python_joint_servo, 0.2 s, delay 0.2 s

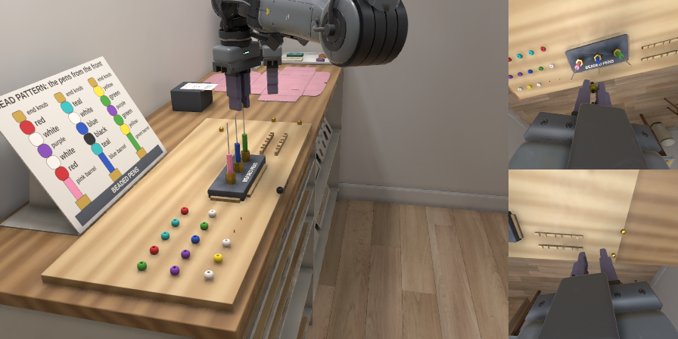R joints -2 48 -27 101 -70 -46 90, 300 -333 149, 0 0 -100, 22 -98 0, 26. L joints 1 6 -52 102 30 -99 -5, 310 3 209, 0 0 -100, -46 -89 0, 15. Torso joints 745. Base. Camera 65 935 502, 21 -88 -42, -98 -21 -4
right.servo_j([-0.029, 0.843, -0.472, 1.758, -1.223, -0.809, 1.562])
right.gripper.move(0.026)
left.servo_j([0.017, 0.107, -0.910, 1.779, 0.530, -1.728, -0.095])
left.gripper.move(0.015)
torso.move(0.745)
base.move(0.000, 0.000, 0.000)

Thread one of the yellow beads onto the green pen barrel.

left.servo_j([0.109, -0.039, -0.983, 1.607, 0.517, -1.716, -0.014])
left.gripper.move(0.011)
